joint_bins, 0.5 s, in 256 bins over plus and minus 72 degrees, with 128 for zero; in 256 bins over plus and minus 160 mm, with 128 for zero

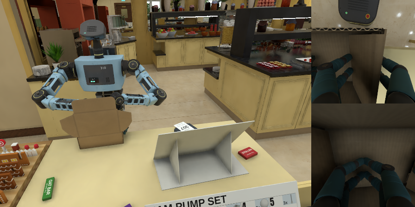R joints 64 21 -81 96 68 -87 -25, 424 -6 817, -1 8 -100, -14 99 8, 0, tips 18 -3 129, 19 6 130, -19 7 131, -19 -2 130. L joints 35 40 -49 120 56 -104 -22, 388 142 833, 1 -6 -100, -14 99 -6, 47, tips 19 31 131, 19 -32 131, -19 -32 131, -19 32 131. Torso joints 662. Base. Camera 1369 351 1491, -90 2 -44, 4 100 -3

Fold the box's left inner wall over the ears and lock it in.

128 128 128 128 128 128 128 0 128 128 128 128 128 128 128 128 128 128 128 128 126 130 127 127 126 130 127 0 128 111 123 128 153 119 128 154 119 128 103 119 128 128 128 128
